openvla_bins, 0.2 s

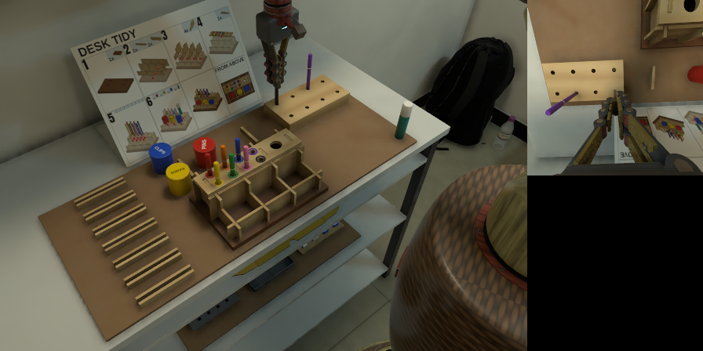R 34 -250 1172, 1 68 73, -79 45 -40, 7. Base. Camera 1604, -1 -68 -74

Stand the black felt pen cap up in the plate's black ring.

128 115 111 128 128 128 0 128 128 128
